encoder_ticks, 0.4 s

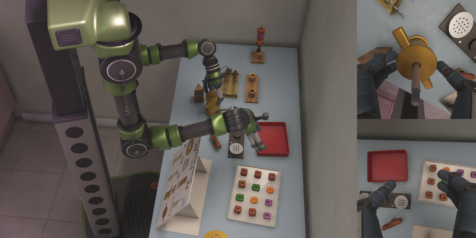R joints 2 -5 105 -142 70 -96, 552 -180 944, 49 -8 -87, -17 -99 0, 74, tips 0 -46 145, 12 45 147, -12 45 146. L joints -3 -5 97 38 -80 105, 448 137 865, 0 1 -100, 26 -96 -1, 68, tips 0 44 144, 12 -41 146, -12 -41 146. Torso joints 750. Base. Camera 89 -1247 2409, 9 64 -76, 98 -18 -3
2067,1991,3245,438,2842,950,74,0,-46,145,12,45,147,-12,45,146,2015,1990,3154,2479,1137,3246,68,0,44,144,12,-41,146,-12,-41,146,750,0,0,2048

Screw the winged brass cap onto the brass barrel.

2067,1991,3244,438,2841,950,74,0,-46,145,12,45,147,-12,46,146,2009,1988,3305,2478,1019,3308,84,0,52,145,12,-50,147,-12,-50,147,750,0,0,2048
